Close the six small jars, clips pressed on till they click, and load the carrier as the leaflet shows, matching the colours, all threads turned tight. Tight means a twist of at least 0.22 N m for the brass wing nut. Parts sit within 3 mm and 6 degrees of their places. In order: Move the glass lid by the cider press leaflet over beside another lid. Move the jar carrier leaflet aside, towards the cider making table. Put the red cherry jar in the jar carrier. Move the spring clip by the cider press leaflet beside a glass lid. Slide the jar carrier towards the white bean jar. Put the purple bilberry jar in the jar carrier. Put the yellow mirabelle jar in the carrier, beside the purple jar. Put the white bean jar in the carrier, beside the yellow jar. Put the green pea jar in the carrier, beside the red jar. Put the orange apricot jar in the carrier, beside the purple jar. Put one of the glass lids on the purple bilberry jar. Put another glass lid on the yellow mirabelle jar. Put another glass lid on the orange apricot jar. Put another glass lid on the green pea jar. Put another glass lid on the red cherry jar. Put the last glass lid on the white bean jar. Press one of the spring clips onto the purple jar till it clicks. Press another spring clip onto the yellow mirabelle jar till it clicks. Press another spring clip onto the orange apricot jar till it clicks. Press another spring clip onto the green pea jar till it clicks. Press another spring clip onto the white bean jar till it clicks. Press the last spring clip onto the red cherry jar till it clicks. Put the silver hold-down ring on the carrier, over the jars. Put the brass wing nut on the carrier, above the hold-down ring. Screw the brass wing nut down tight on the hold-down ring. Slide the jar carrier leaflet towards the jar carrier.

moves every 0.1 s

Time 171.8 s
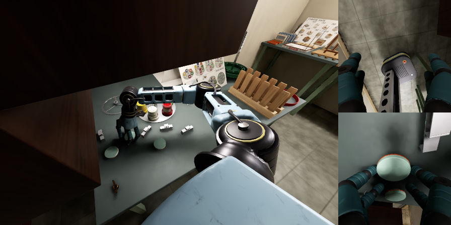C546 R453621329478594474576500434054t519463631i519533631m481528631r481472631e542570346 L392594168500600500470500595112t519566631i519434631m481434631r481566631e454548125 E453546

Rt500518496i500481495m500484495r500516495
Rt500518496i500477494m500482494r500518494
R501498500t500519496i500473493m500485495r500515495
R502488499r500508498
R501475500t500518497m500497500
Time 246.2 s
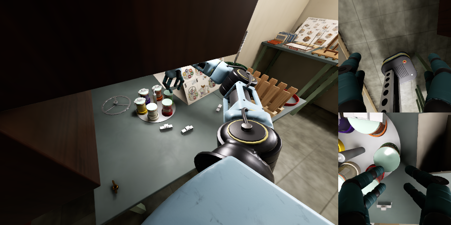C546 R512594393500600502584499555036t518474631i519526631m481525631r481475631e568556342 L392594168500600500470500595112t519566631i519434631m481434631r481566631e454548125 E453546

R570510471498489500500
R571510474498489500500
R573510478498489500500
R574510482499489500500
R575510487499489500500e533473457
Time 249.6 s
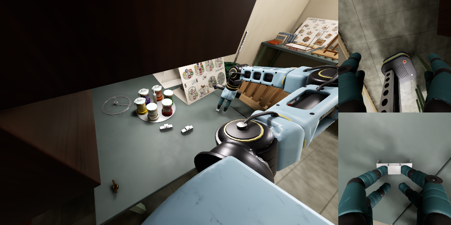C546 R585618381500600500556500583020t518482632i519518632m481515631r481485631e601538310 L391594168500600500470500595112t519566631i519434631m481434631r481566631e454548125 E453546

R500502500t500506498i500490497m500493497r500508497
Rt500510495i500481492m500485493r500515493
Rt500513494i500476489m500482491r500518491
R500500500
R500490500t500514494
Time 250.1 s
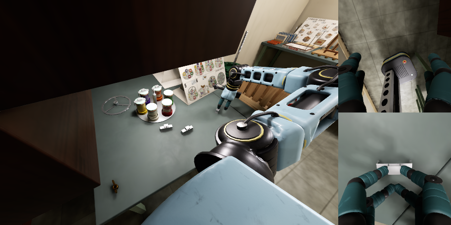C546 R585618381500600500556500583017t518483631i519516631m481506628r481494628e601538310 L391594168500600500470500595112t519566631i519434631m481434631r481566631e454548125 E453546

R498479500i500478490r500512493
R488469502500502500500
R474465504500505500500
R456468507500509500500
R441473509500511500500
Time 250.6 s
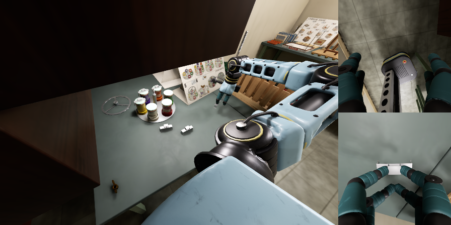C546 R578607382500600500560500580016t518484630i519516631m481506628r481495628e600537310 L391594168500600500470500595112t519566631i519434631m481434631r481566631e453548125 E453546

R431478511500513500500
R427480511500514500500e482517534
R426481511500514500500
R426481511500514501500
R426481511500514501500
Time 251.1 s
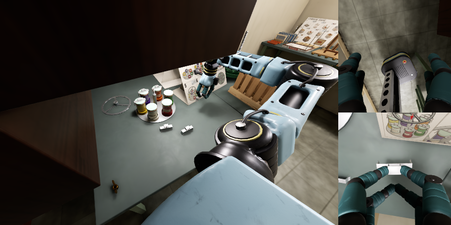C546 R550599386500600500574500568016t518484630i519516631m481506628r481495628e593542323 L391594168500600500470500595112t519566631i519434631m481434631r481566631e454548125 E453546

R426481511500514501500
R426480511500514500500
R427480511500514500500
R427481511500514500500
R430483510501513500500
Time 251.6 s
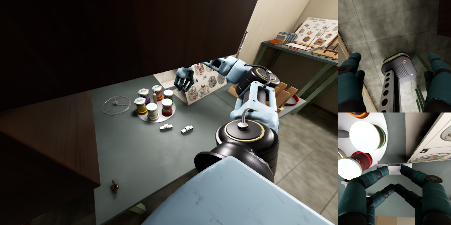C546 R521591391500600499585500552016t518484630i519516631m481506628r481495628e574554339 L392594168500600500470500595112t519566631i519434631m481434631r481566631e454548125 E453546

R443492507501510500500
R459502505501507500500
R477506502
R490505501501502501500
hold
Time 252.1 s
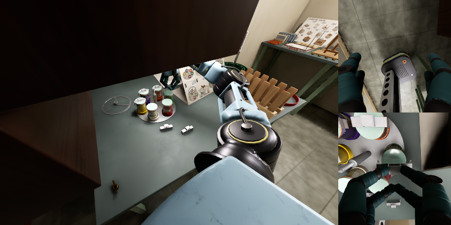C546 R505591393500600499590500543016t518484630i519516631m481506628r481495628e560558345 L392594168500600500470500595112t519566631i519434631m481434631r481566631e454548125 E453546

hold
hold
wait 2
R502500499
hold
R502499499
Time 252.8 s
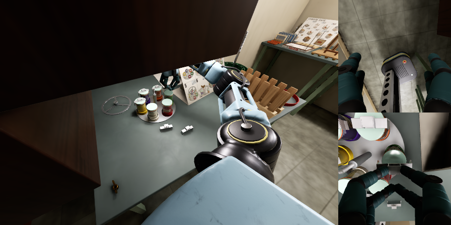C546 R505591393500600500590500543016t518484630i519516631m481506628r481495628e561558345 L392594168500600500470500595112t519566631i519434631m481434631r481566631e454548125 E453546

hold
hold
R500502499500501500500
R499506499
R499510499
R499512499
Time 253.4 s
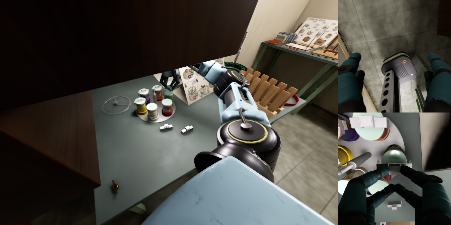C546 R505593393500600500591500542016t518484630i519516631m481506628r481495628e561558345 L392594168500600500470500595112t519566631i519434631m481434631r481566631e454548125 E453546

R500515500
R501518499
R501520499
R501520499
R501514499
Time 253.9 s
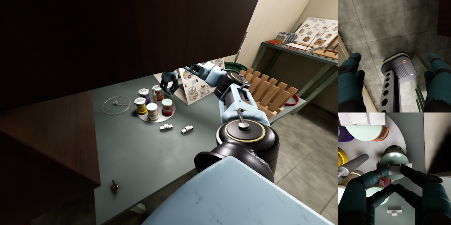C546 R505599393500600500591500542016t518484630i519516630m481506628r481495628e562560344 L392594168500600500470500595112t519566631i519434631m481434631r481566631e454548125 E453546

hold
hold
hold
R501510501
R501511501
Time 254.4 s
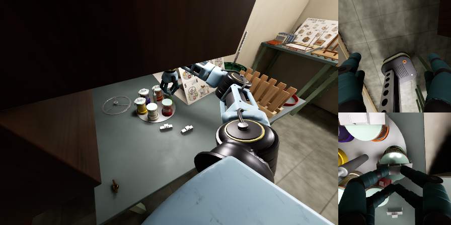C546 R505600394499600502591500542016t518484630i519516630m481506628r481495628e562560345 L392594168500600500470500595112t519566631i519434631m481434631r481566631e454548126 E453546

hold
R500511501498500499500
hold
hold
hold
R501505501t500513496i500479492r500510495
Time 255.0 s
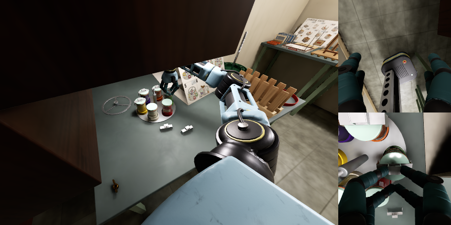C546 R505600394500600502591500542016t518484630i519516630m481506628r481495628e562560345 L392594168500600500470500595112t519566631i519434631m481434631r481566631e454548126 E453546

R501500501t500509497i500484494m500492496r500508496
R501499501t500503499i500495499m500497499r500503499
Rt500499500i500501500m500501500r500499500
Rt500497500i500503500m500503500r500497500
Rt500496500i500504500m500504500r500496500
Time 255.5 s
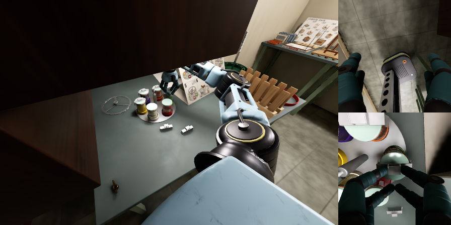C546 R505599393500600500591500542021t518481630i519518630m481508628r481492628e562560345 L392594168500600500470500595112t519566631i519434631m481434631r481566631e454548125 E453546

hold
Ri500503500
hold
R500498499i500502500
R500489499i500501500
R500480497500501500500i500499500m500503500r500497500
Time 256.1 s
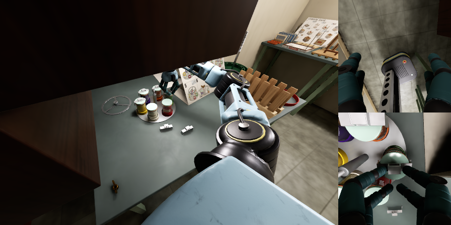C546 R505598393500600500591500542027t518479630i519521630m481511628r481490628e562560345 L392594168500600500470500595112t519566631i519434631m481434631r481566631e454548125 E453546

R500475486500502500500t500501501i500499501m500508502r500492502
R499477471500503500500t500496501i500504501m500513502r500487502
R498488454500505500500i500505501m500512502r500488502
R497499440500507500500
R496508431499508500500t501498500r500495501
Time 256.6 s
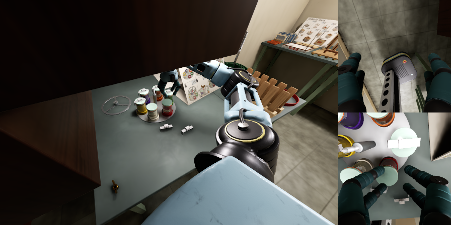C546 R504592379500600502593500537034t518475631i519525631m481524631r481476631e567558343 L392594168500600500470500595112t519566631i519434631m481434631r481566631e454548125 E453546

R496512427499508500500
R496513425498508500500t500499500
R496515426498508500500m500501500
R496520430498508500500
R497525438498507500500
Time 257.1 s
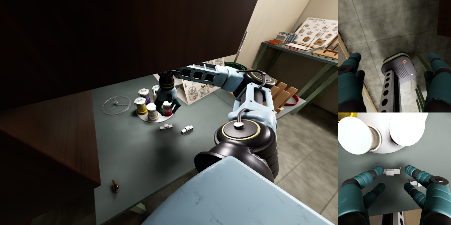C546 R502598351500600502597499526035t518474631i519525631m481526631r481474631e576555339 L392594168500600500470500595112t519566631i519434631m481434631r481566631e454548125 E453546

R498530454498505500500
R499531471
R500524486
hold
hold
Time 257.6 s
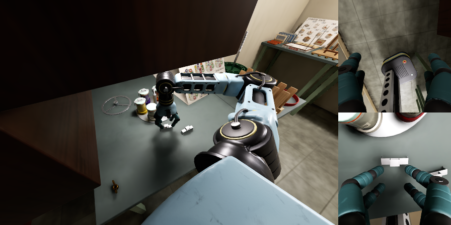C546 R501608342500600500597500523035t518474631i519525631m481526631r481474631e577556338 L392594168500600500470500595112t519566631i519434631m481434631r481566631e454548125 E453546

hold
hold
R502511500
R504521499t500504500i500497500m500496500r500504500
R504528499t500504499i500494498m500495499r500506498
R503528499t500503500i500497500m500497500r500503500
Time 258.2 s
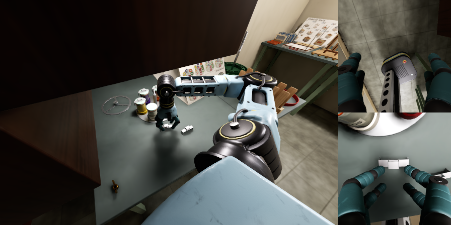C546 R502613341500600500597500523030t518477631i519523631m481523631r481477631e578556337 L392594168500600500470500595112t519566631i519434631m481434631r481566631e454548125 E453546

R501520499t500504499i500492498m500493498r500507498
Rt500499501i500501501m500501501r500499501
Rt500505499i500493498m500493498r500507498
Rt500503501i500498501m500498501r500502501
R501501500t500503501i500497501m500497501r500503501
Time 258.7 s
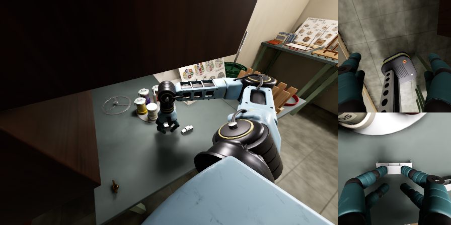C546 R502618341500600500597500523021t518481630i519517630m481517630r481483630e578557337 L392594168500600500470500595112t519566631i519434631m481434631r481566631e454548125 E453546

Rt500503500i500503501m500498501r500502501
Rt500505500m500497501r500503501
Rm500496500r500504500
Rt500502499i500494499m500496499r500504499
Rt500506497i500484495m500489495r500511495
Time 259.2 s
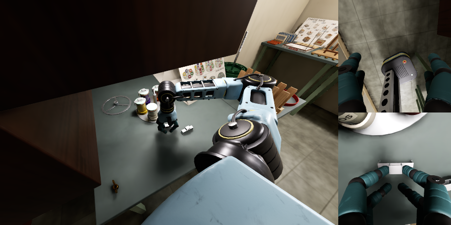C546 R502618341500600500597500523019t518484631i519519631m481513630r481487630e578557337 L392594168500600500470500595112t519566631i519434631m481434631r481566631e454548125 E453546

Rt500511495i500476490m500482491r500518491
R500499500t500513494i500477490m500484491r500517491
R500489500t500514495i500477491m500488494
R500476500
R500462500
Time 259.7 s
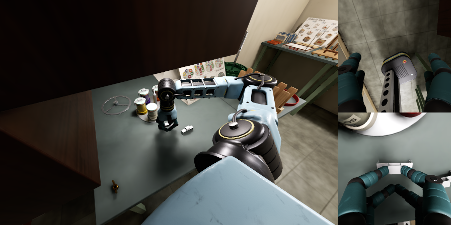C546 R502614341500600500597500523016t518484630i519517631m481506627r481495627e578556337 L392594168500600500470500595112t519566631i519434631m481434631r481566631e454548125 E453546

R499453501500499500500r500512494
R495449506500498500500
R488449514500496500500e480501512
R478455525499493500500
R469463535499489500500
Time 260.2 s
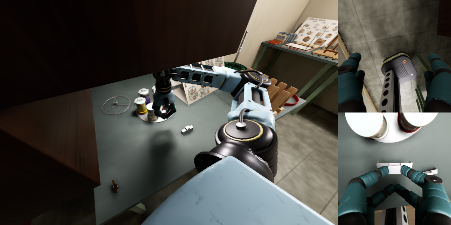C546 R497594347500600500596500528016t518484630i519516631m481506627r481495627e574555340 L392593168500600500470500595112t519566631i519434631m481434631r481566631e454548125 E453546

R462472542500487500500
R461480544500486500500
R467492536501489500500e460503512
R477503525501492500500e473500507
R488507514e487499503
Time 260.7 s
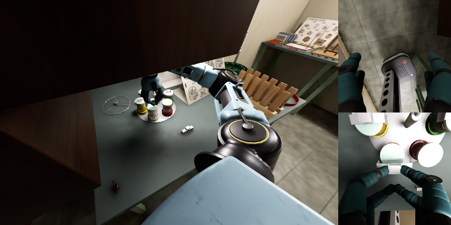C546 R485590361500600499591500542016t518484630i519516631m481506627r481495627e556559346 L392594168500600500470500595112t519566631i519434631m481434631r481566631e454548125 E453546

R495506507e495500501
hold
hold
hold
hold
R500503499
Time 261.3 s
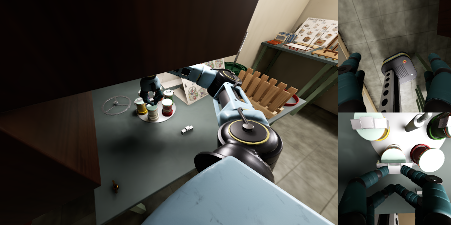C546 R484591362500600500590500543016t518484630i519516631m481506627r481495627e555559346 L392594168500600500470500595112t519566631i519434631m481434631r481566631e454548125 E453546

R499507498
R499510498
R499512498
R500515499
R501519499
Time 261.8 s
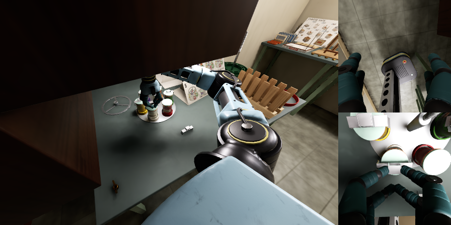C546 R483596361500600500590500543016t518484630i519516631m481506627r481495627e555560346 L392594168500600500470500595112t519566631i519434631m481434631r481566631e454548125 E453546

R501520500
R501520500
R501514500i500477489
hold
hold
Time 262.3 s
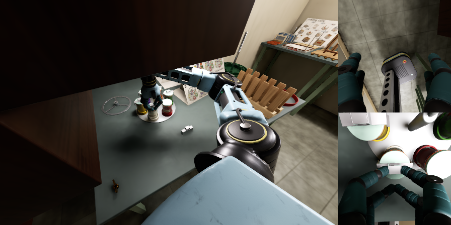C546 R483600362499600502590500543016t518484630i519517630m481506627r481495627e556561347 L391594168500600500470500595112t519566631i519434631m481434631r481566631e454548126 E453546

hold
hold
R501504500t500513495i500479491m500490495r500510495
R501500500t500509497i500485495m500493497r500507497
R501499501t500503499i500495498m500498499r500502499
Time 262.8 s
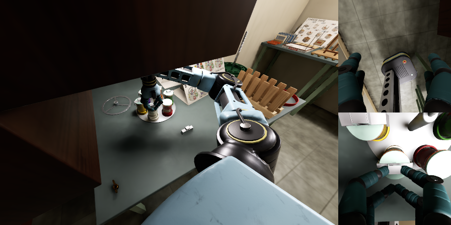C546 R483600362500600501590500543017t518484630i519517630m481506627r481494627e556561346 L392594168500600500470500595112t519566631i519434631m481434631r481566631e454548125 E453546

Rt500499500i500501500m500501500r500499500
Rt500497500i500503500m500503500r500497500
Rt500496500i500504500m500504500r500496500
hold
Rt500498500i500503500
